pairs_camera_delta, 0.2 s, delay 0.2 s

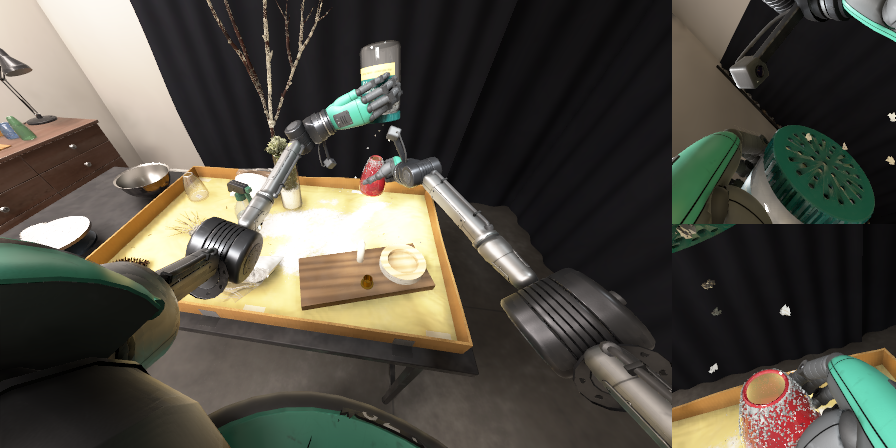R 115 -150 695, -63 18 76, 56 -57 60, 68, tips 15 6 124, 21 87 125, 4 91 125, -13 88 122, -28 84 109. L 108 -314 542, 65 -72 23, -61 -33 72, 82, tips 15 2 124, 21 -94 125, 4 -95 125, -13 -95 121, -28 -90 109. Base. Head 20 44. Camera 593, 0 -72 -70

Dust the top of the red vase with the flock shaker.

R: position x=+1 y=+0 z=-1 grip=-15 thumb thumb_x=+1 thumb_y=+24 thumb_z=-2 index index_x=-1 index_y=-13 index_z=+0 middle middle_x=+1 middle_y=-9 middle_z=-1 ring ring_x=+0 ring_y=-4 ring_z=+0 | L: position x=+14 y=-9 z=-6 rotation rx=-0.1 ry=+0.0 rz=+0.1 grip=-15 thumb thumb_x=+0 thumb_y=-41 thumb_z=-4 index index_x=-1 index_y=+23 index_z=+0 middle middle_x=+0 middle_y=+11 middle_z=+0 ring ring_x=+0 ring_y=+6 ring_z=+0 little little_x=+0 little_y=+0 little_z=+0 | base forward=+0 left=+0 turn_left=+0.0
